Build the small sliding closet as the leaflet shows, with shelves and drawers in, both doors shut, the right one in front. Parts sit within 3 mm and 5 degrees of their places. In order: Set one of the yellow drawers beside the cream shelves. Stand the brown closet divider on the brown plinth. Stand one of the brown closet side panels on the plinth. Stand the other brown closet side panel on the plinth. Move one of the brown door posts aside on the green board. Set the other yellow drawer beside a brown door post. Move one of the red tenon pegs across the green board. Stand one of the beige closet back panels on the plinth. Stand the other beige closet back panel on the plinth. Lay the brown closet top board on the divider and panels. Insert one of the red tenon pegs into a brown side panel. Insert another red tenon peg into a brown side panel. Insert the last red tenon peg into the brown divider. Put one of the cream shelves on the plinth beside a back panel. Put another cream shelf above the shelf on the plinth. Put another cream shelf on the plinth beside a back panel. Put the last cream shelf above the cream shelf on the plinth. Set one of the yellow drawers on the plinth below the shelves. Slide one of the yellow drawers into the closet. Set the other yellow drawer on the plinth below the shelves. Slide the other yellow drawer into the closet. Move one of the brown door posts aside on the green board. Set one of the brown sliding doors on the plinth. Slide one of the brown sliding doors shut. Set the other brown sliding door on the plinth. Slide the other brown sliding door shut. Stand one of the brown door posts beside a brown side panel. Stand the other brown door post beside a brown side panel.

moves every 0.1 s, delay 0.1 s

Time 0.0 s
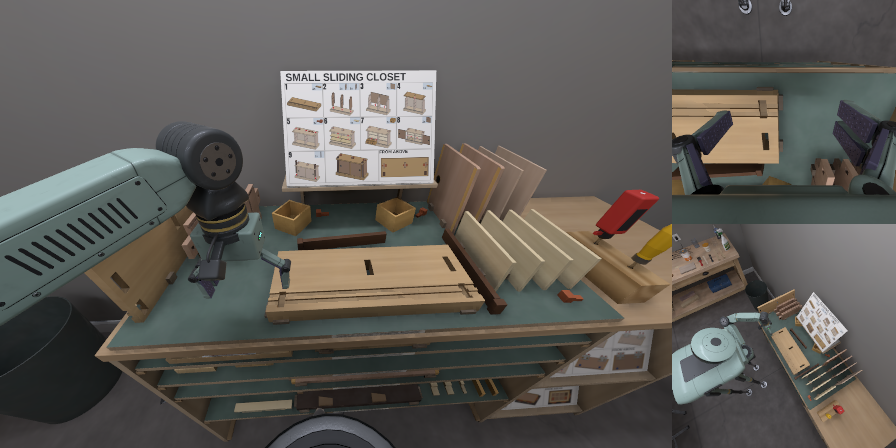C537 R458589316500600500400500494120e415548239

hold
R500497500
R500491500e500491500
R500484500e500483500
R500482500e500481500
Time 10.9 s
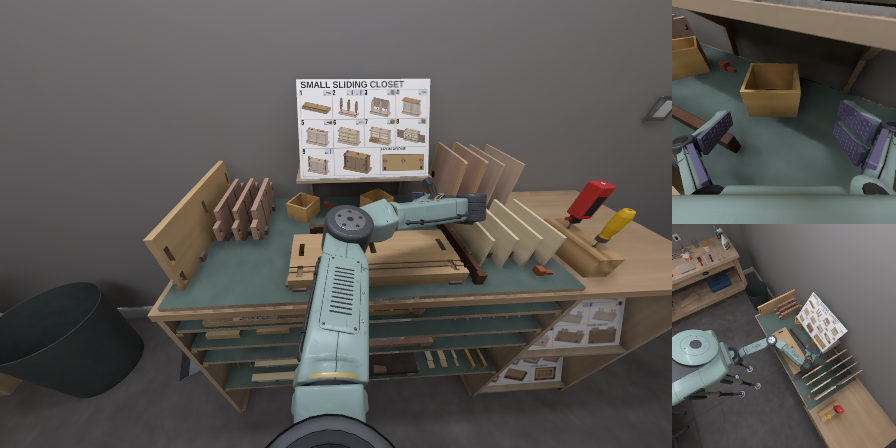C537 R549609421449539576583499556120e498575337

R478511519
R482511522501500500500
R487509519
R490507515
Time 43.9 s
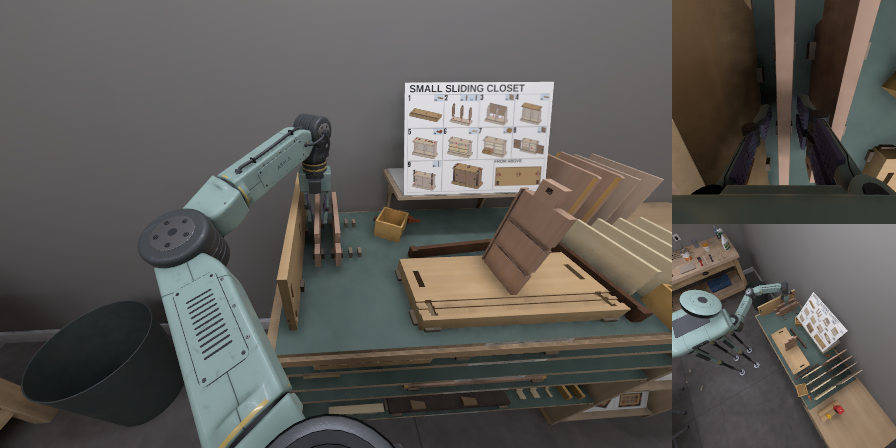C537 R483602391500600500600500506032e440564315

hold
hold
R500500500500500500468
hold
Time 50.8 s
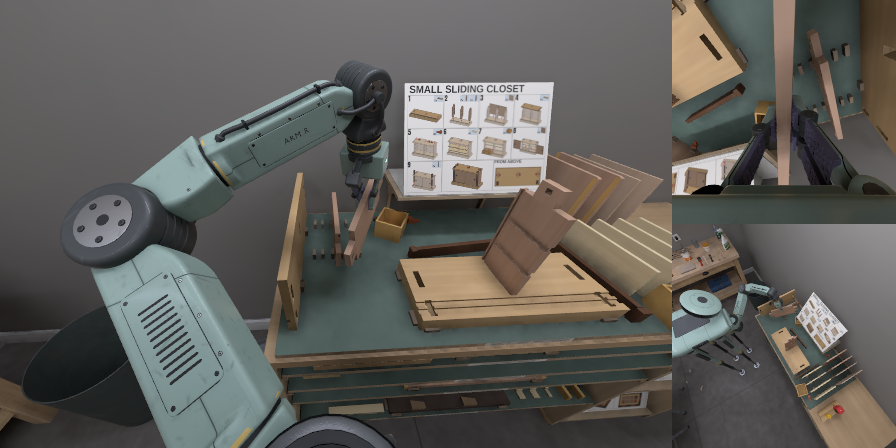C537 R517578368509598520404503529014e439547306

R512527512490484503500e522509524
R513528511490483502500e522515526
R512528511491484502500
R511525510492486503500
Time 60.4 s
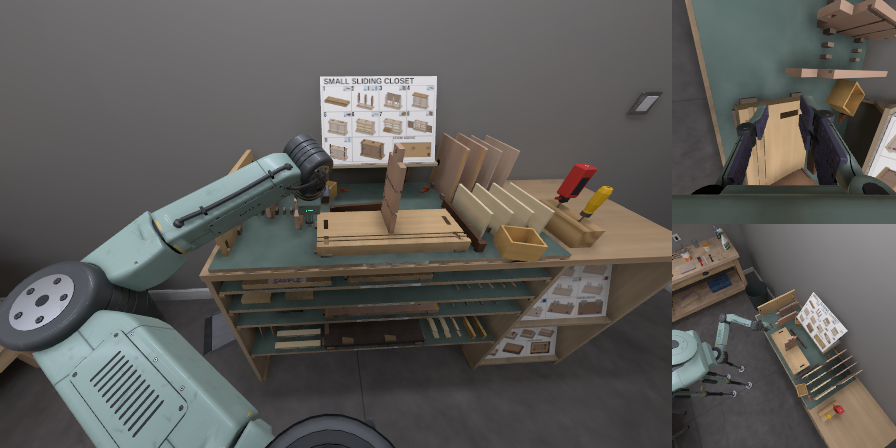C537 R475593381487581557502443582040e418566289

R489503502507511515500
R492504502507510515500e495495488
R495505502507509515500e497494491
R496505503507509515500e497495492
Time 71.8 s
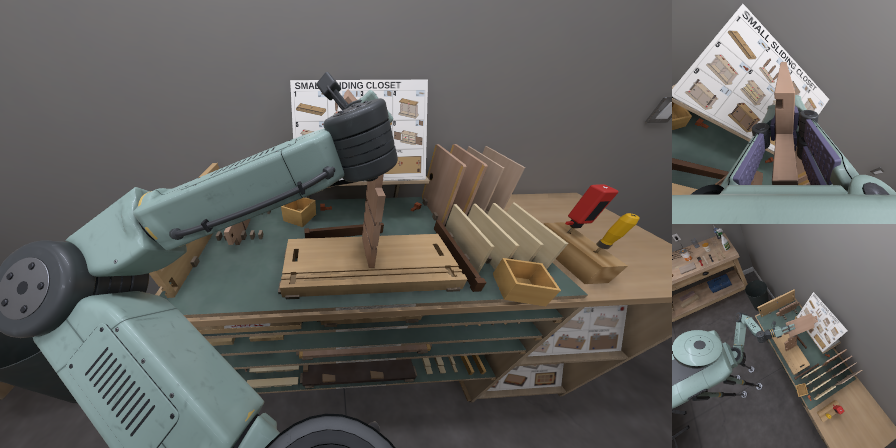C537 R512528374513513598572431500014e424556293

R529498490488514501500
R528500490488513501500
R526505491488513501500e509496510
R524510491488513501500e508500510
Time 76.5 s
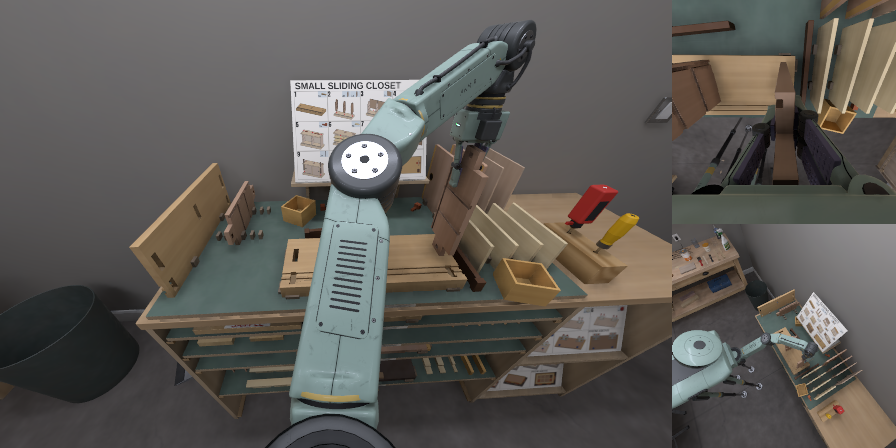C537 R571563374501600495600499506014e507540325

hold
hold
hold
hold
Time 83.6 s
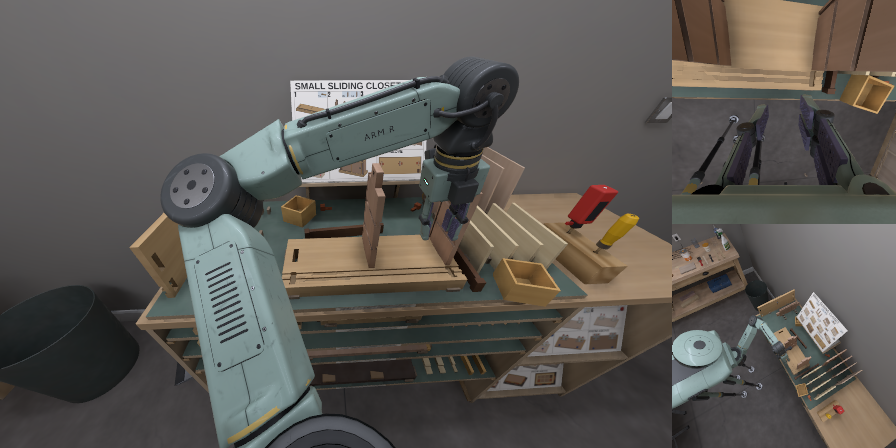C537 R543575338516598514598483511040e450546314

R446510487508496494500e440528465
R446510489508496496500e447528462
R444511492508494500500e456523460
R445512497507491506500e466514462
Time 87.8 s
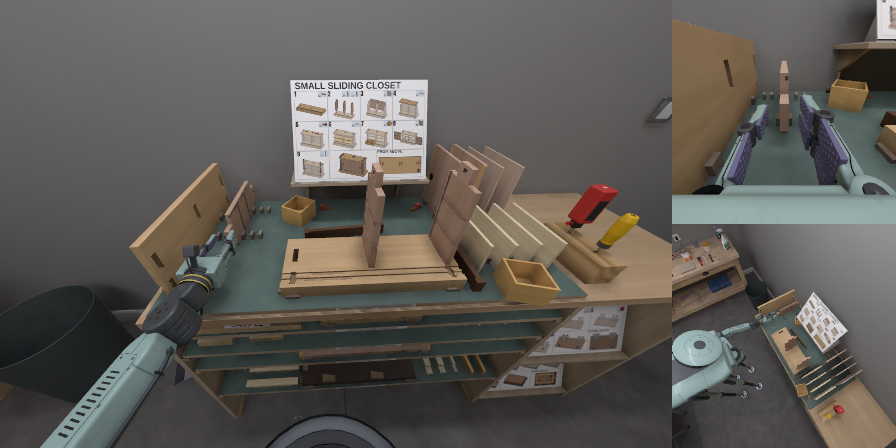C537 R418607368494505600600500506040e414605216

R500501511
R499502520
R498502528
R498502534
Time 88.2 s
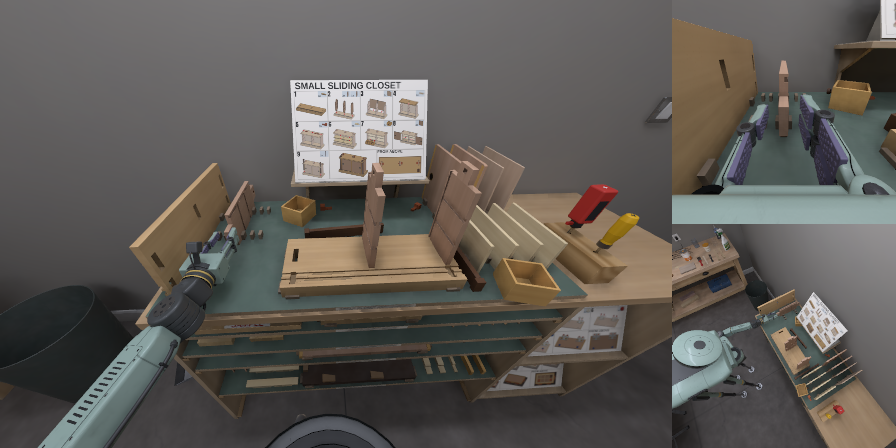C537 R418607374494505600600500506040e411606224

R498502536
R499502534
R499502530
R498502523e500507524
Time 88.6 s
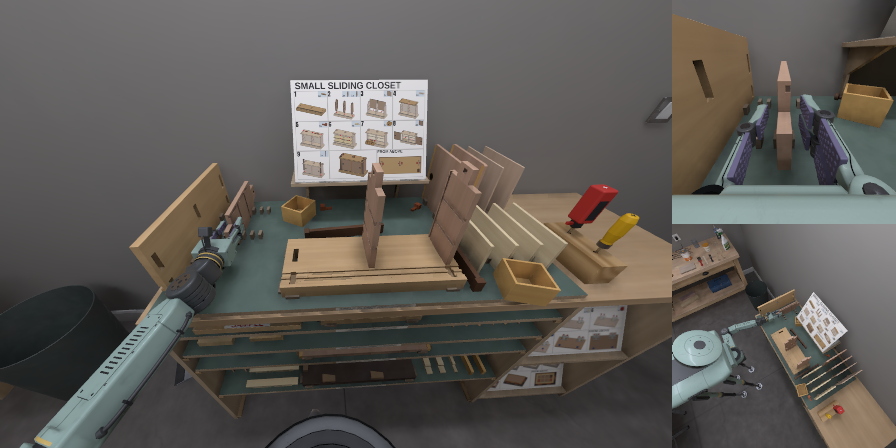C537 R417608388495505600600500505040e409607239

R499501517e500505516
R499501511e500503511
R500500506
R500500503
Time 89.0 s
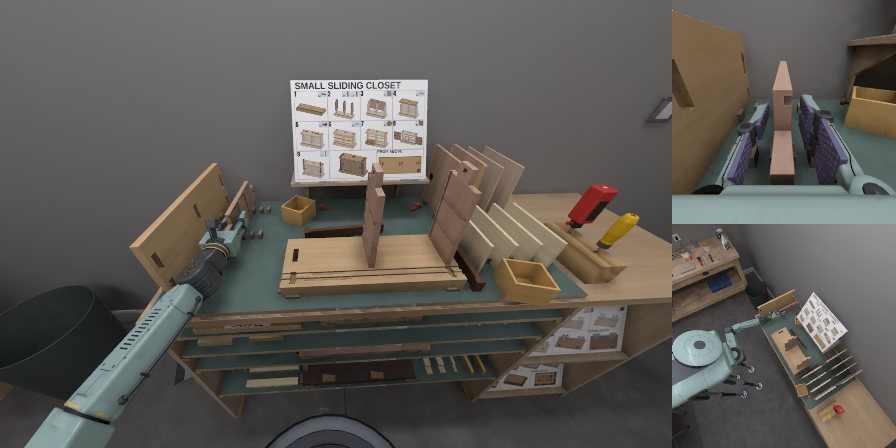C537 R417608395494505600600500506040e409608244

hold
hold
R499500499500500500460
hold
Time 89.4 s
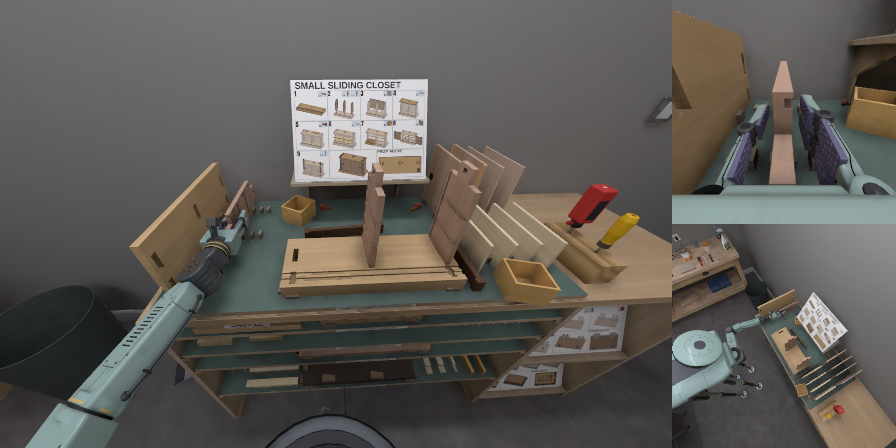C537 R417608395494505600600500506040e409608245

R500500500
hold
hold
hold
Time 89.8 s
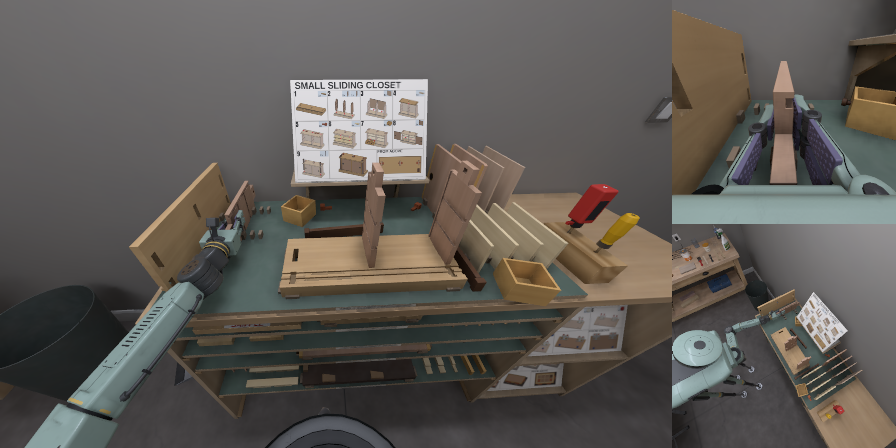C537 R417608395494505600600500506014e409608245

hold
hold
hold
hold
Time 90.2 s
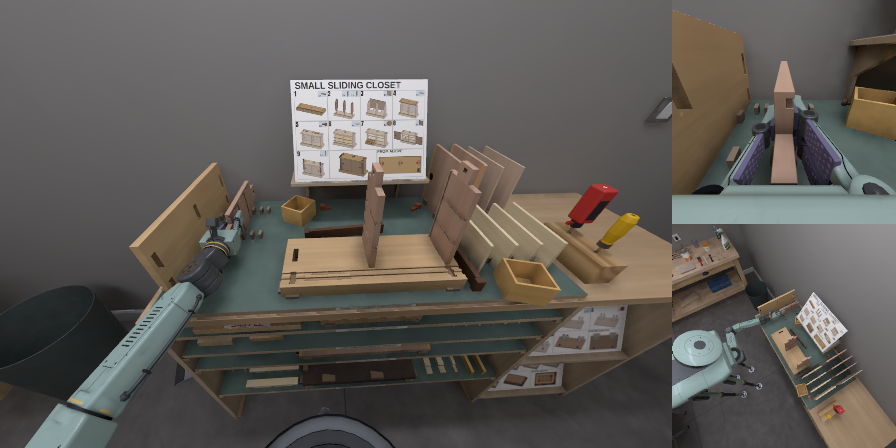C537 R417608395494505600600500506014e409608245

R500494499
R501488498
R505479495500499498500
R511473491499498496500
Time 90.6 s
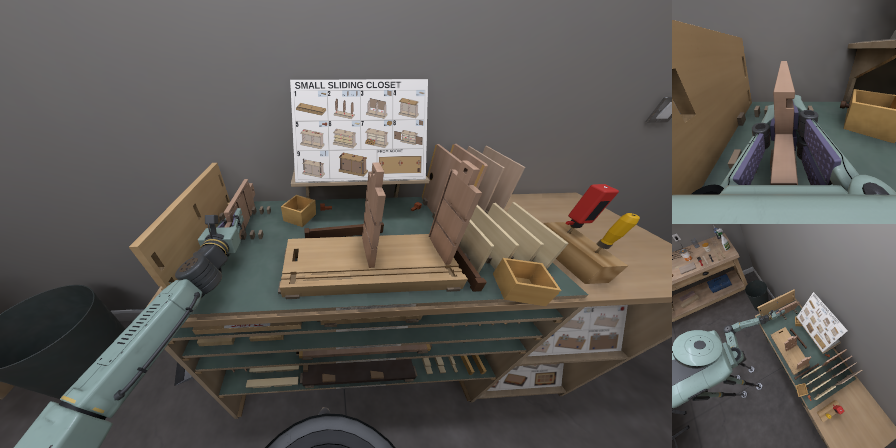C537 R417604394493506600600500507014e408604244

R525472486497496493500
R536475481494493489500
R541478479493492488500
R543479478493492488500e498478508
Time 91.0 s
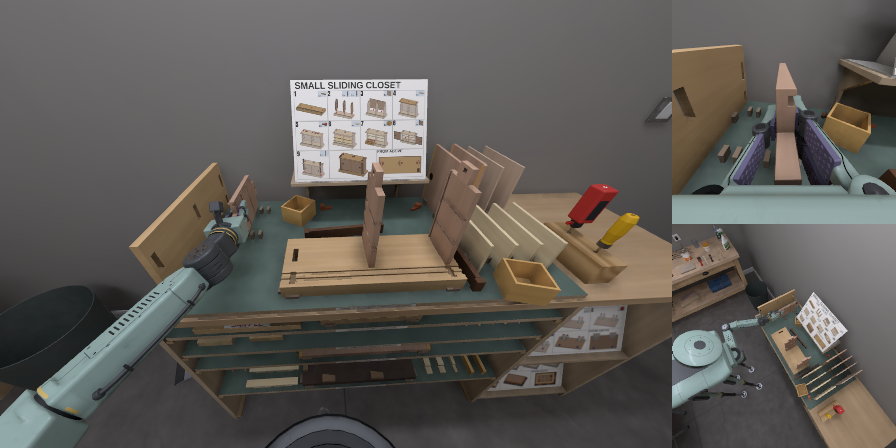C537 R432593386484518597597485518014e406592243

R543479478493492488500
R543479478493492487500
R543478478493492487500
R543478477493492487500
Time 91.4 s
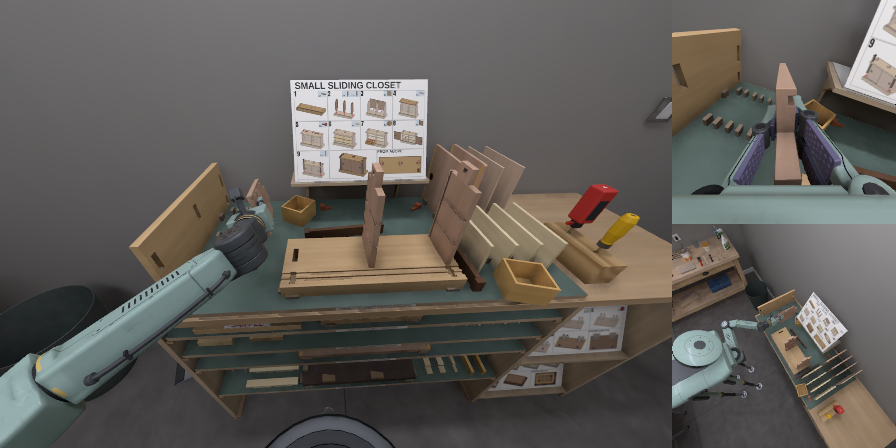C537 R451584376478532592590471532014e406580250

R543478478493492488500
R543478478493492488500
R544478478493491487500
R542479478494491487500
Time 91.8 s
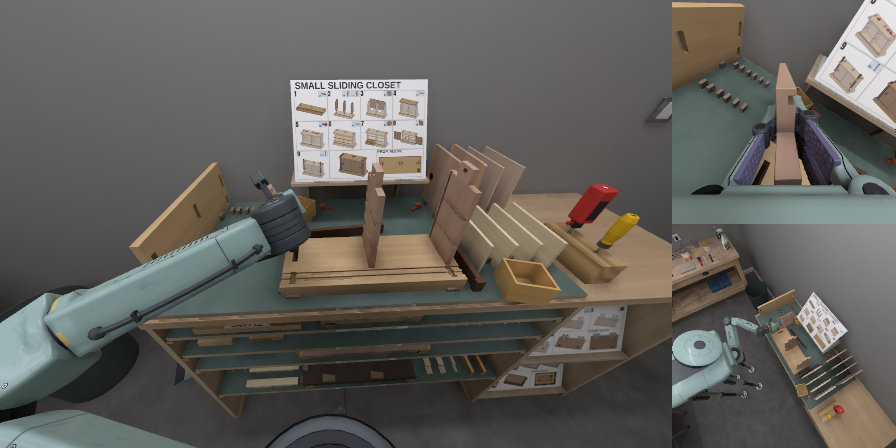C537 R469575367474547584578460547014e410567264

R541479479494492488500
R537481481494493489500e519469530
R529485486495494492500
R517491492497496495500
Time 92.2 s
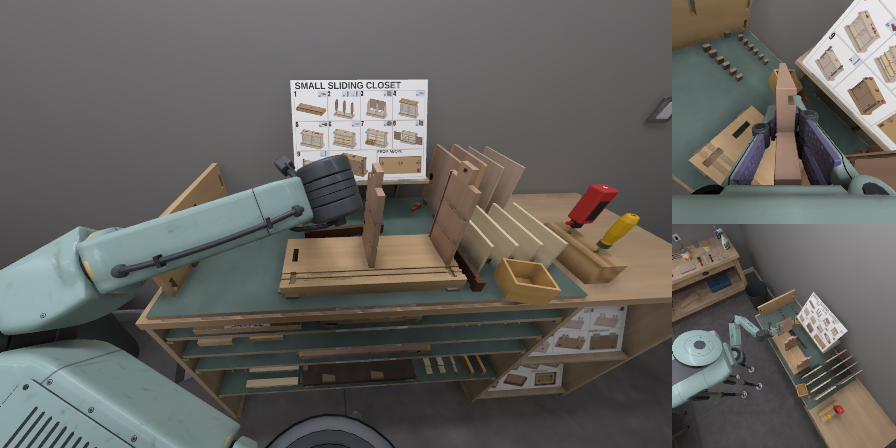C537 R481569360473556578568454557014e417554277

R508495497
hold
hold
hold
hold
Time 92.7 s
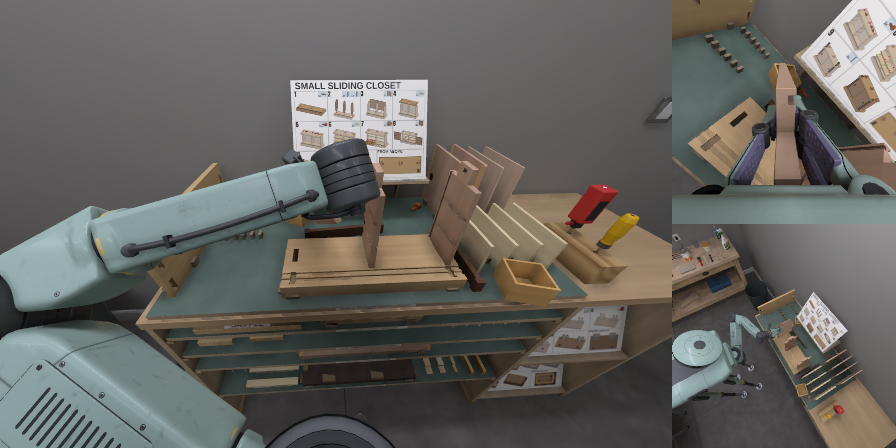C537 R483568359473558577567454558014e418553279

B502503500
B505508500
B509514500
R499500500 B513520500
B517525500
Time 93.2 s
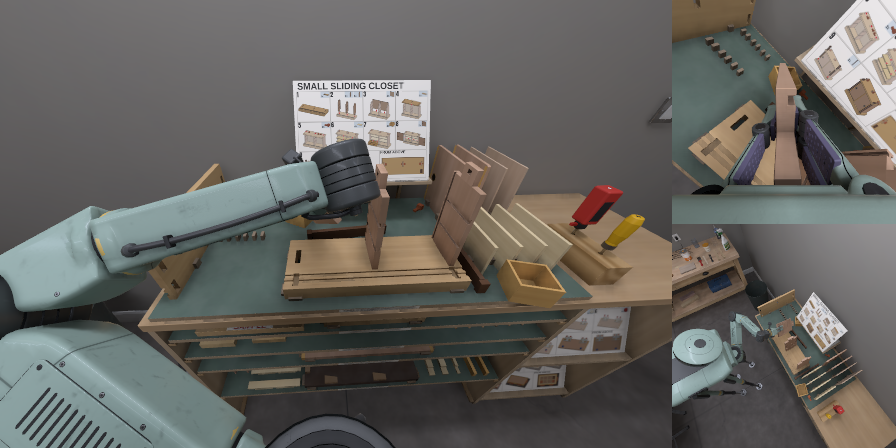C537 R483568359473558577567454558014e417553280

B520529499
B522533499
R500500500 B524537500
B526540500
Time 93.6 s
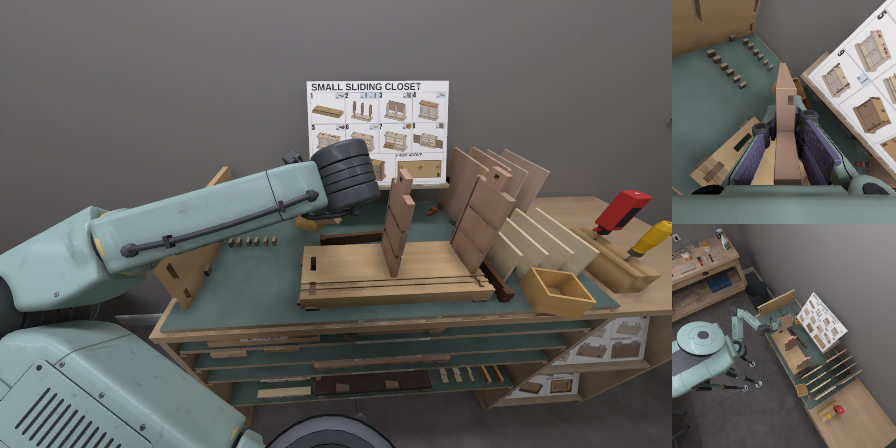C537 R483568359473558577567454558014e418553279

B527542500
R501499500501500500500 B529544499
B529544499
B528542500
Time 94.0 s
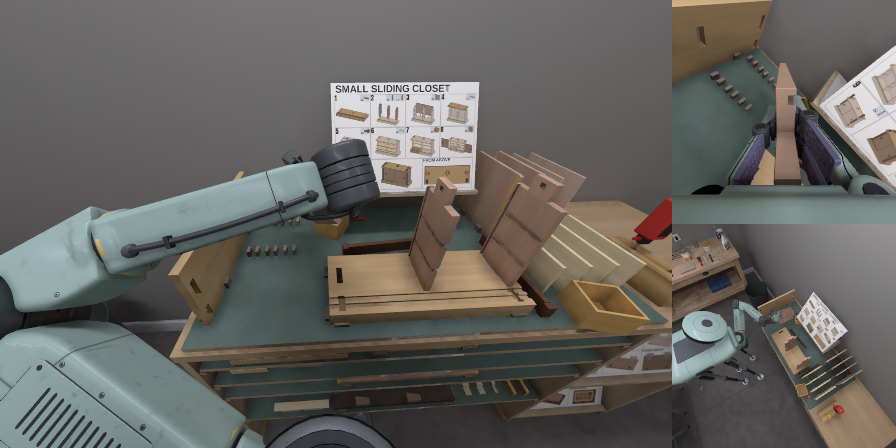C537 R484568359473558577566453558014e419553279

B527541500
B526539500
B523536500
B521532500
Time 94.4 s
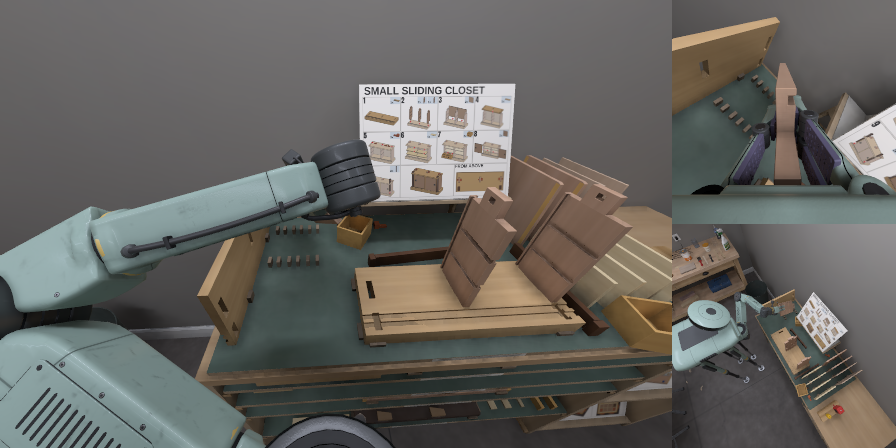C537 R483568359473558577567453558014e418553279

B519529499
B516524499
B512518500
B508512500
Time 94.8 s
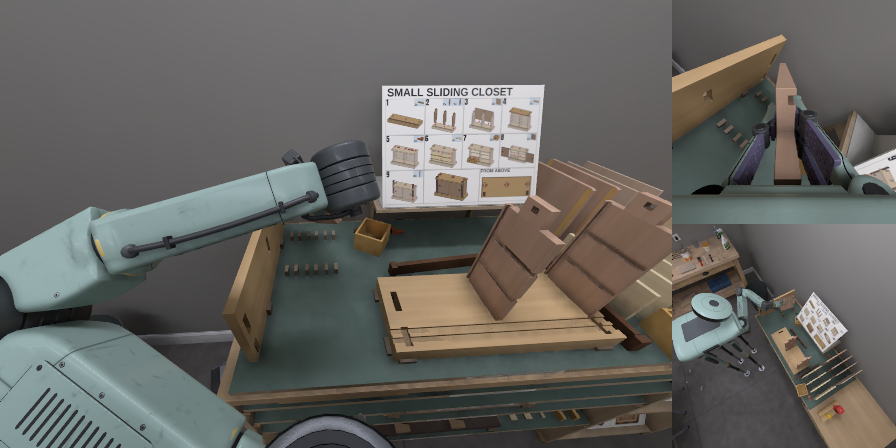C537 R484568359473558577566453558014e418553279

R501499499 B504506500
hold
hold
hold
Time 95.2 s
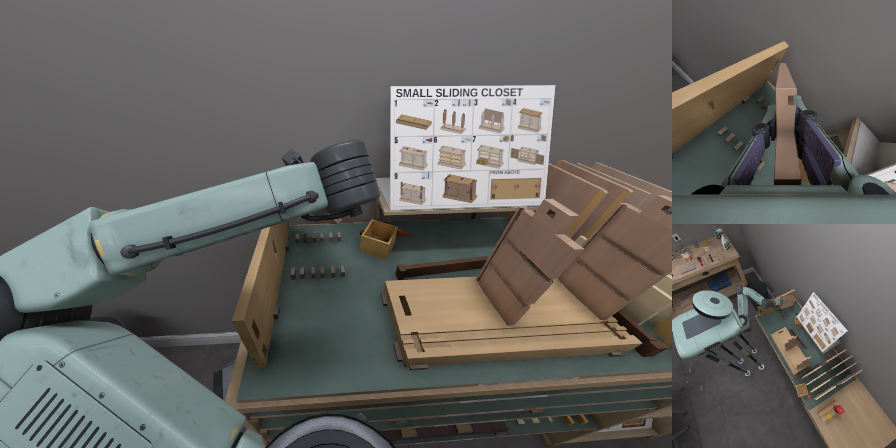C537 R483568359473558577567453558014e418553279

hold
hold
R502499498499502499500
R504498497497504499500
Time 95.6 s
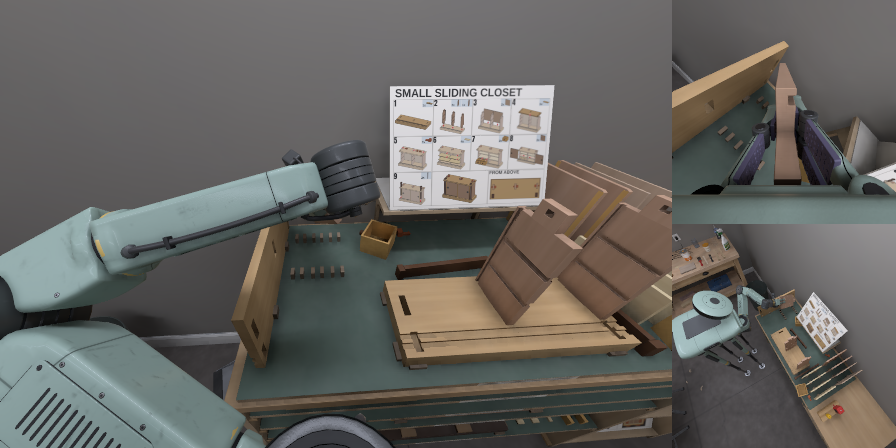C537 R484568359474558577567453558014e418554279

R506496494494507498500
R509496492491510496500
R511496490490512495500
R512495490489513496500
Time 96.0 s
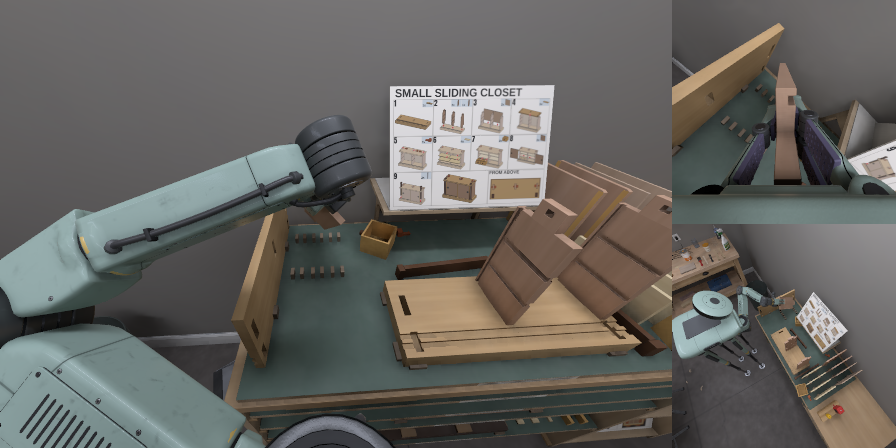C537 R488567355490570571573457553014e417557279

R512494489489513496500
R512494489489513495500
R511495489489513495500
R512495489488513495500
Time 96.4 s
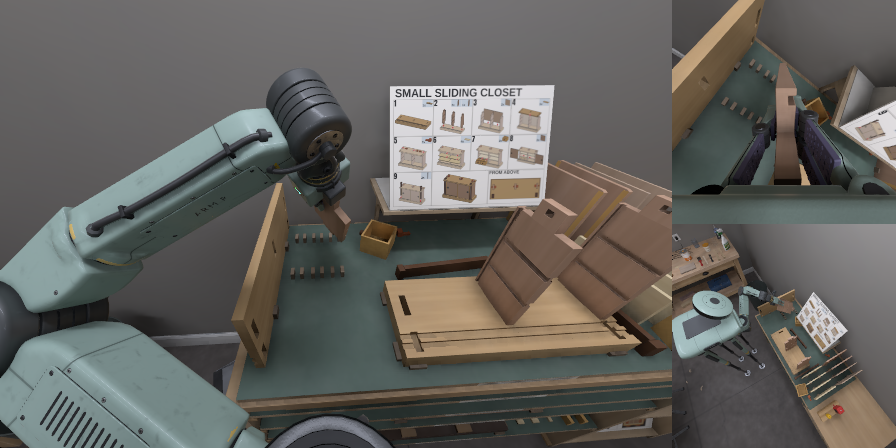C537 R492565351506580559579460546014e417561283

R514492490488513496500e506498511
R516490490488513497500e507487506
R519485491489513497500e510479505
R523482491489513497500e514480512
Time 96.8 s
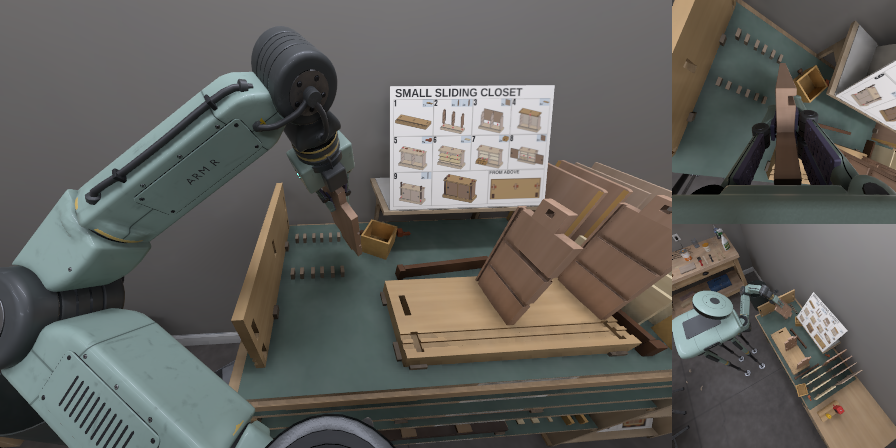C537 R499560347520589541585463537014e420556286

R526482491489513498500e519483520
R528484490489513500500e523483524
R530490487490512504500e526481524
R533496484490511507500e529479523
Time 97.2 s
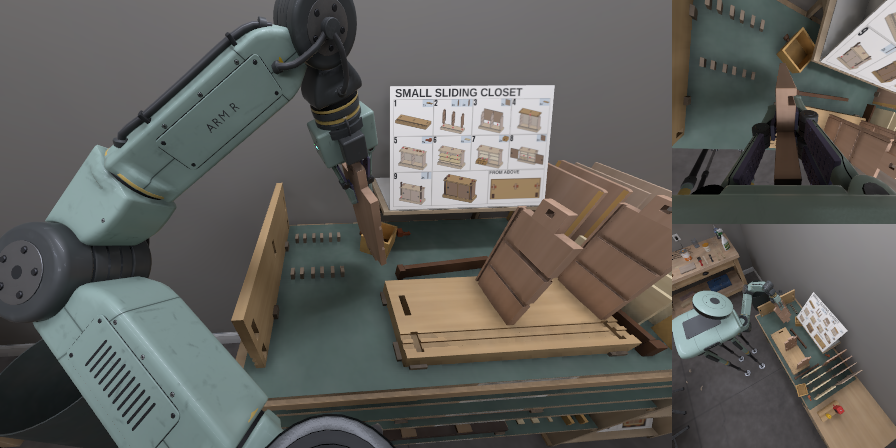C537 R513554341524595519593471525014e430548296

R534503482490510509500e530479521
R535507480491510511500e535484526
R536509478491510512500
R535510479491509511500
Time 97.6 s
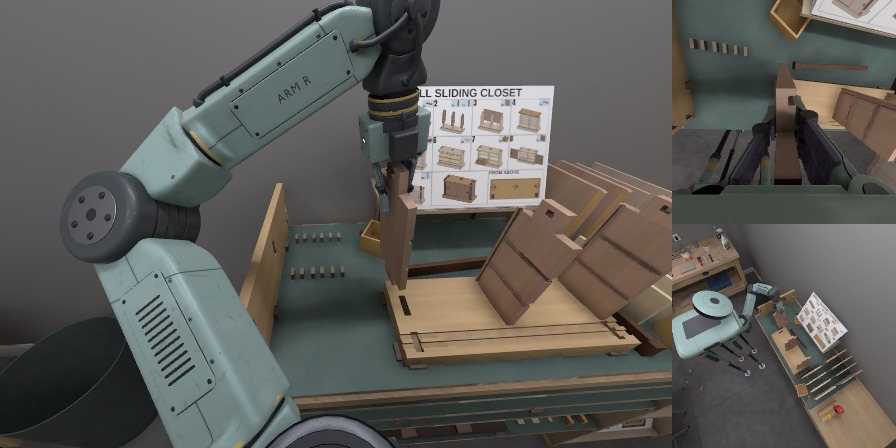C537 R526557334512599504598488515014e444541306

R530510482492508510500
R522509487495506507500
R511507493497503503500e512496505
R504505497e503498501
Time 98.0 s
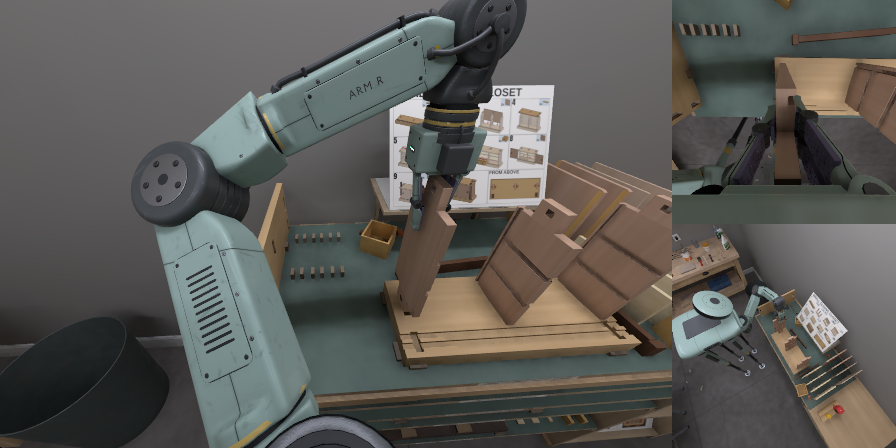C537 R536561328500600495600500507014e455538312

R500503500500500500500
hold
hold
hold
hold
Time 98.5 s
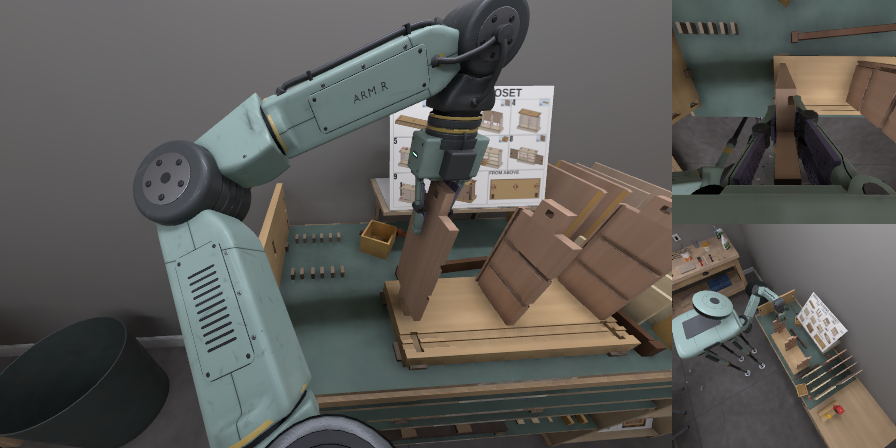C537 R536562328500600495600500507014e455538312

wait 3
R500500500
R500502500501500499500
R500504500
R500504499501500499500
R501505499
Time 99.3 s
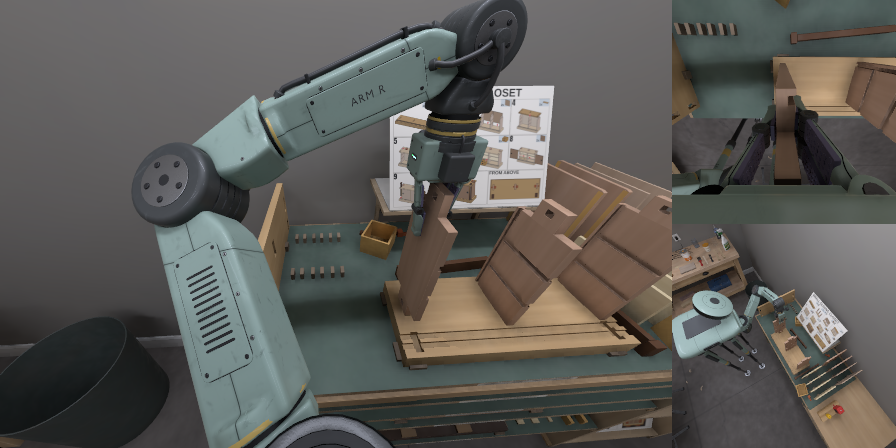C537 R536563328502600497600499507014e454539312

R501505500
R500507500
R500499501
hold
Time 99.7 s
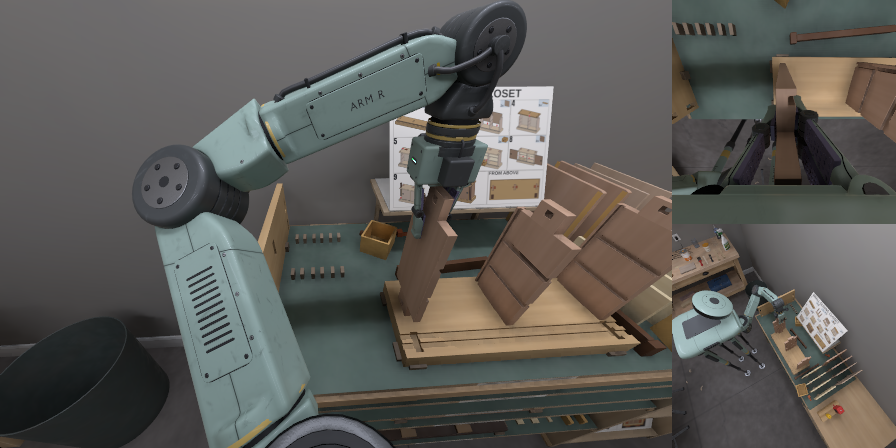C537 R536564328502600497600499507014e454539312

hold
R500500499
hold
hold
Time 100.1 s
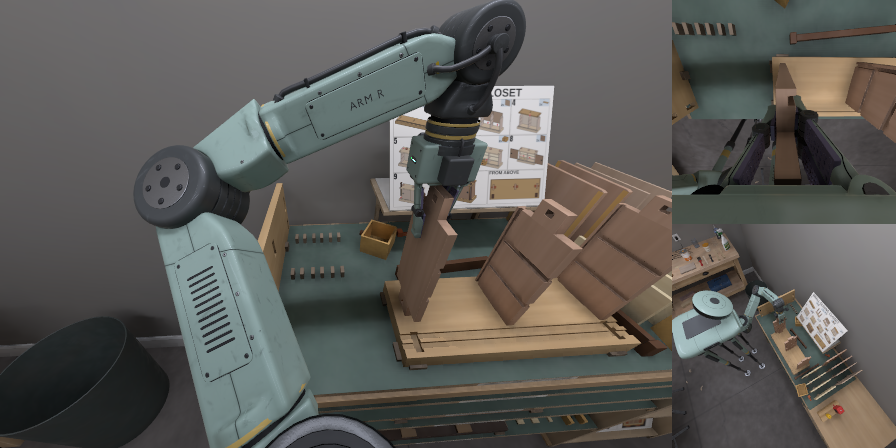C537 R536564328502600497600499507014e454539312

R500499500
R500498500500501499500
R500499500
R500502500
R500504500
